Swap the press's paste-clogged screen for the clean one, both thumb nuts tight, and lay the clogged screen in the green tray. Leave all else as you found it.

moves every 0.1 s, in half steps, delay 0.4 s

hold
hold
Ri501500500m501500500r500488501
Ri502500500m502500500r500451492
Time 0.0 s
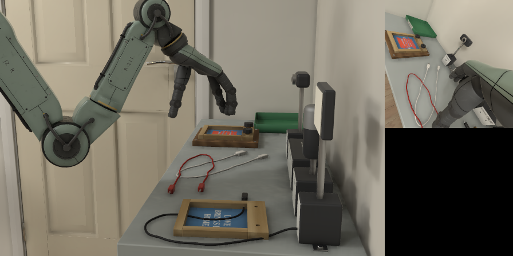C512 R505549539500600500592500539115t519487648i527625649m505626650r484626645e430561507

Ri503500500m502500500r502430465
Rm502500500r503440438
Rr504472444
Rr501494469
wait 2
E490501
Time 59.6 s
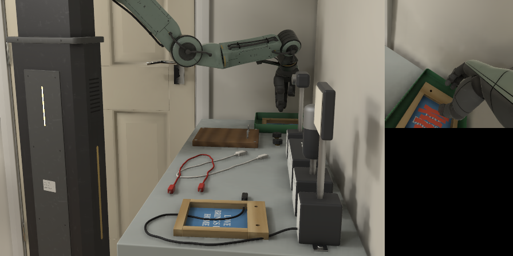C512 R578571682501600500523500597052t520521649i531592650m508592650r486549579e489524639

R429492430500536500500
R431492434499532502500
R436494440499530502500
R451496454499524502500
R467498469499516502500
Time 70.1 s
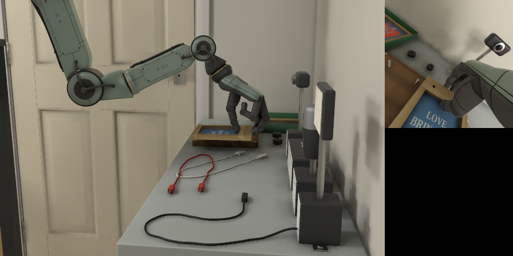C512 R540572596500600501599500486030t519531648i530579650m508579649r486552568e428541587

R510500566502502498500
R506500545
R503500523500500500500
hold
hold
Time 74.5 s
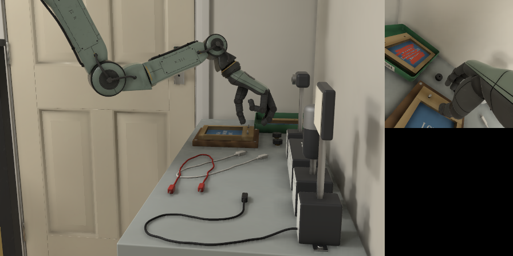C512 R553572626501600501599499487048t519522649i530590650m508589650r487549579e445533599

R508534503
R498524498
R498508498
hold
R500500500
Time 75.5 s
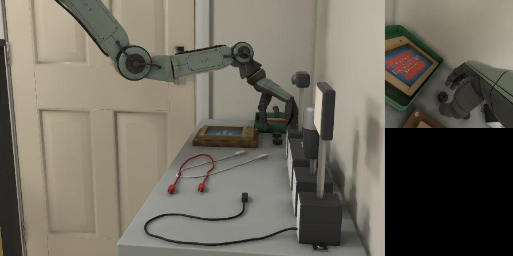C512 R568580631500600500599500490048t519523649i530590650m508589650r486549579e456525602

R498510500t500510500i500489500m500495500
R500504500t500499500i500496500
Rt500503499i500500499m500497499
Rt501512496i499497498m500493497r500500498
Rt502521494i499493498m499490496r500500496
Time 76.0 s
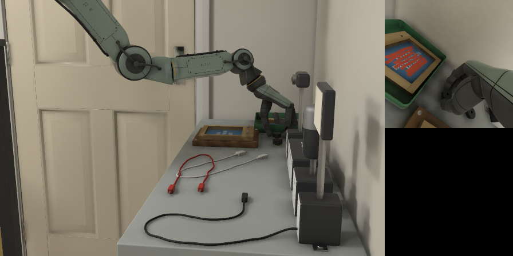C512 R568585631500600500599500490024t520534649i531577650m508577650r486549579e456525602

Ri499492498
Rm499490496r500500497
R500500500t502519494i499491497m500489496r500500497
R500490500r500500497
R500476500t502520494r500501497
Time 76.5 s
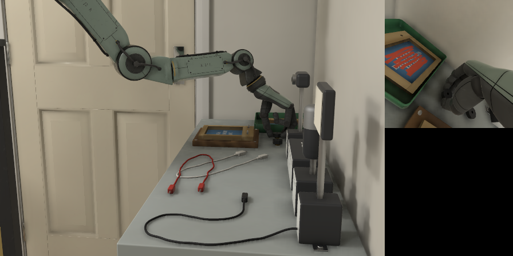C512 R568585631500600500599500490021t520536648i531576649m508576650r487549576e456525602

R500458500r500501497
R494448501t502521494r500501497
R482452502r500501497
R465466504
R445482507
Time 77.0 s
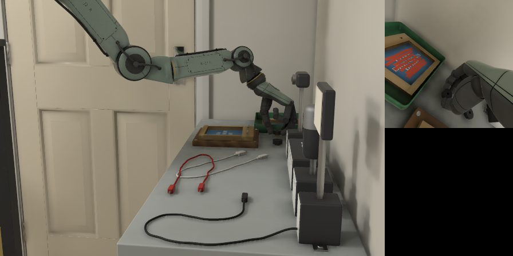C512 R568580631500600500599500490021t520536648i531576649m508576650r486550571e456526602

R428496511t502521493i498491497m499488495r500501499
R426502511
R434502510
R455506506
R475510503
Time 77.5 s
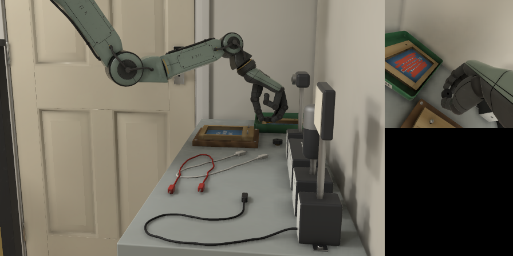C512 R556572633501600500599499490021t520536648i531576649m508576650r486551568e446532601

R490508503
hold
hold
hold
R498500500
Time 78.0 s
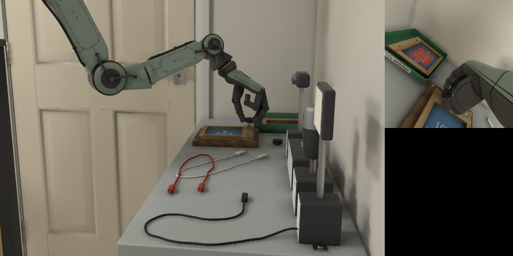C512 R546573634501600500599499490021t520536648i531576649m508576650r486551568e437536600

hold
R498502500
R498504500
R498504500
R500506500
R500510500
R500510500
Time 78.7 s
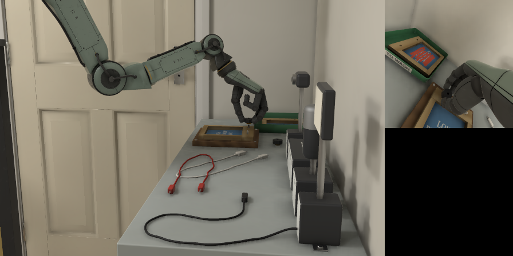C512 R545574634500600500599500490021t520536648i531576649m508576650r486551568e437536600

R500506500
hold
R498500500
hold
Rt501520493i498490497
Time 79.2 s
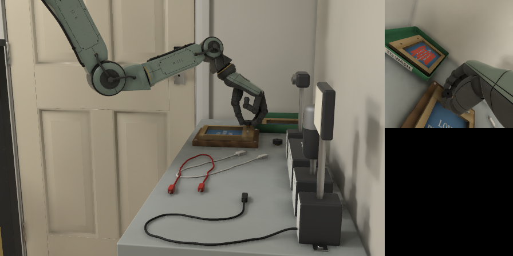C512 R545576634500600500599500490021t520536648i531577649m508576650r486551568e437536600

R494500517500498502500t500510497i499495499m500494498
R488500549500494502500t501500500i501500500m500499500
R479500536502492500500t501499500i501500500m500499500
R473502474502492500500t501496501i500503500m500495498
R483502427500492502500t500496500i500503500m500493497
R510504417500492502500t500497500i500502500
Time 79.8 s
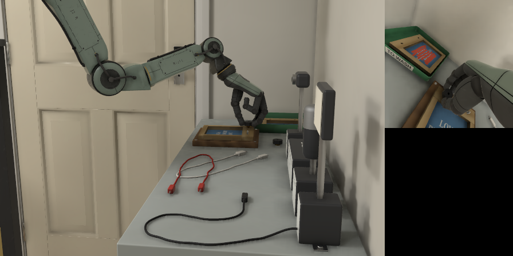C512 R545576637500600500600500491020t519540647i530575649m507582652r486551568e437536601

R531506447500492502500t500497500i497493498
R541500511500492502500t500497501i498495499m500501500r500500501
R530498564500494500500i499500500m500503500r500498505
R504500595500494500500i500501501r500499506
R475498584500492498500t506502500r500499506
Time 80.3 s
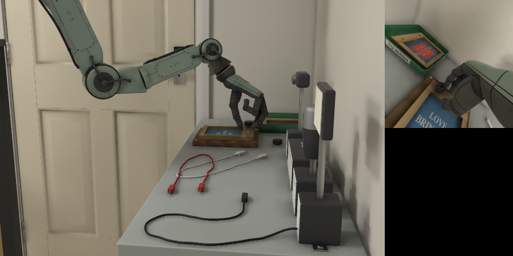C512 R546576626500600501600500500026t520534648i531580649m508578650r486551568e435537595

R461498541500492498500t510509499r500499505
R460502481500492500500t502502499r500498504
R475502428502492500500r500499504
R501500409502492500500t499499500m500499500
R527504417500494502500m499489498
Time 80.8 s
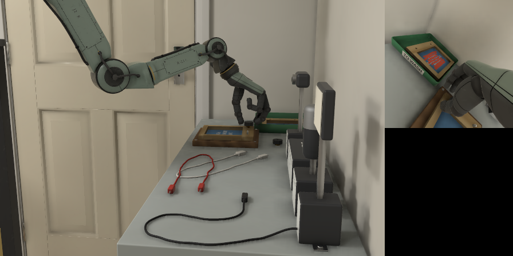C512 R544576643500600500600500507031t520531649i530581650m508581650r487550575e438535601

R538506456498494502500i498491499
R540500521500492500500i499495499m500499499
R520500567500492500500i500499500m500501500
R489498591498494500500
R464498576500494498500t505504500i500501500
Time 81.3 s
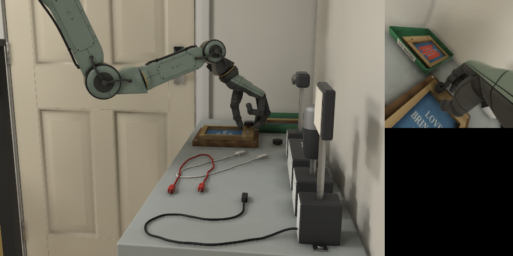C512 R547576626500600501599500515031t520531648i531582650m508581650r486549579e437537594

R453500534500492498500t507510500
R461502475500492500500t502503500
R487500426502492500500t500501500r500500501
R517500409502492500500t499499500
R540504420500494502500m499489497
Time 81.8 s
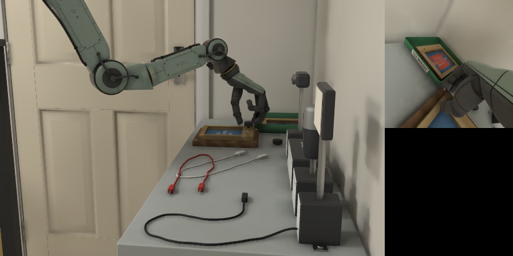C512 R543576642500600500597500522031t519531648i531581650m508581650r486549579e437536599

R545504463498494502500i498492499m500494498
R535500527500494502500i499495499m500499500
R509500570500494500500i500499500
R475498588498492498500
R453498571500492498500t506503500
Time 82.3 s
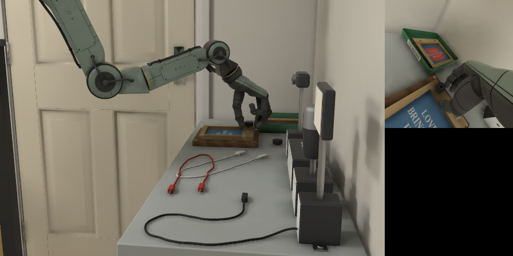C512 R548576626500600501595500530031t519531649i531582650m508581649r486549580e439536593

R448500528502492498500t509510500
R466502469500492500500t502503500
R498502423500494502500
R531500415502494502500t499499500
R551504428500494502500m498489497
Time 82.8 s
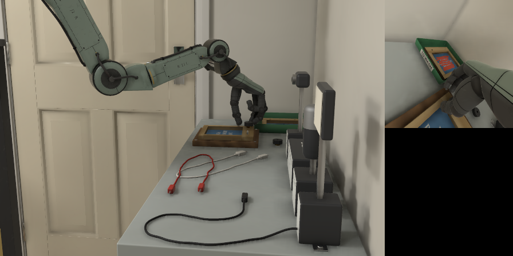C512 R542576642500600500593500537032t519530649i531581650m508581650r486549580e436537597

R548504468498494500500m499493498
R533500528500492500500i499495499m500499500
R499498572500492500500i500499500
R461498586498492500500
R453500569i500501500
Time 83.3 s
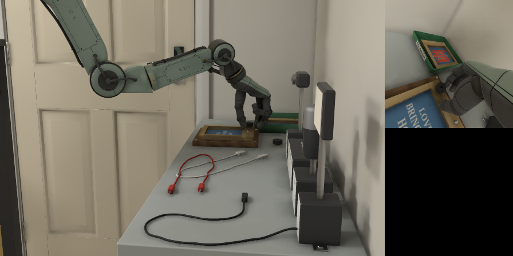C512 R549577627500600500590500544031t520531649i531582650m508581649r486549580e441535592

R475500535t508510499
R495502507502500500500t502503500
hold
Rt499499500
R498498500
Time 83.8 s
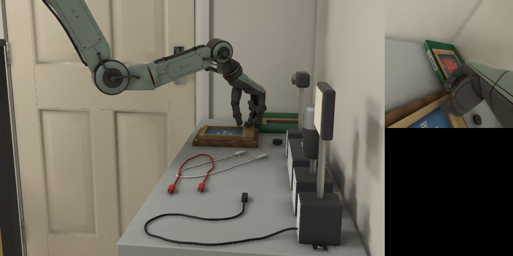C512 R544576643500600499587501549031t519530649i531581650m508581650r486549580e440535597

R494498499
R479500489500496500500
R469500472500494500500
R491500440500492500500
R526500419500492500500
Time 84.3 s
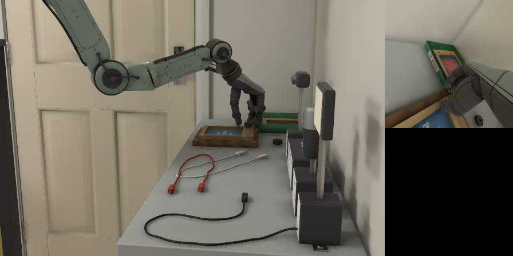C512 R543576643499600500587500549031t519531649i531581650m508581650r486549580e440535597

R554504426498494502500
R562506453498494502500m499489497
R542502505500494500500i498491499m500497499
R509498558500494500500i500497500m500500499
R466498580498494500500i500499500m500501500
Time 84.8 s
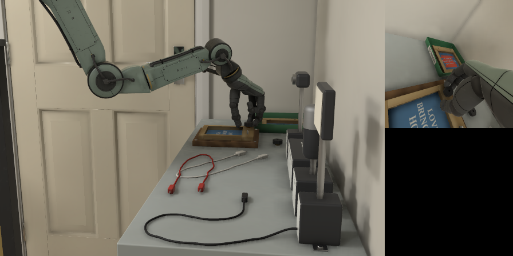C512 R546576629500600500583500555036t519531649i532588651m508583651r486549580e441536592

R439498571498492498500i500501500
R437498535502492498500t508508500
R458500485502494500500
R499502441502494500500t501501500
R538502422500492500500
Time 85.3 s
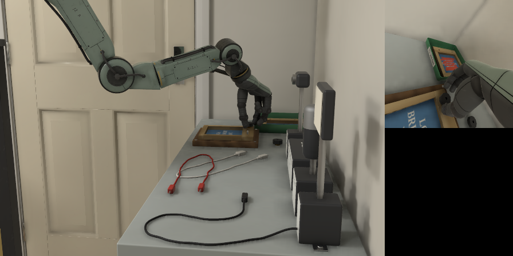C512 R544577640500600500579500561035t517527649i531580650m508581649r486549580e442535595

R565502434498494502500
R567504462498494502500m499489498
R539502511500494502500i499492499m500497500
R501498555500494500500i500498500
R457498573498492498500m500501500
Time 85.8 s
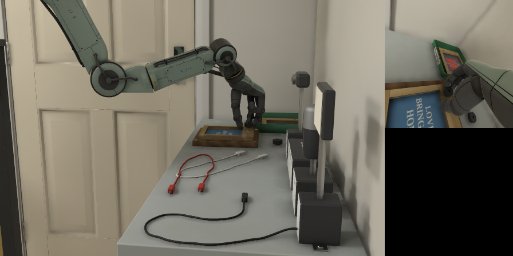C512 R547577630500600500575500567036t520531649i532588651m508583650r486549580e444534591

R430498562500492498500
R432500526502494500500t507507500
R458500481500494500500t503505499
R507502442500492500500
R549502428502492502500t500501500
